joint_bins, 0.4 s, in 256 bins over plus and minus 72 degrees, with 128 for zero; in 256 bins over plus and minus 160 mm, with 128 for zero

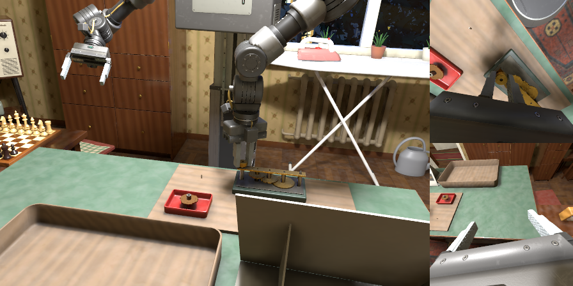R joints -7 53 3 138 -51 -45 -103, 457 -345 257, 78 19 -60, 33 -94 13, 110. L joints 87 19 -129 92 -50 -4 -157, 503 198 89, 0 0 -100, -66 75 0, 25. Torso joints 855. Base. Camera 1345 394 539, -86 -29 -42, -33 94 3

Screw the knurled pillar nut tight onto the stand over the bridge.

128 128 128 128 128 128 128 255 125 130 134 128 123 126 156 93 128 128 128 128
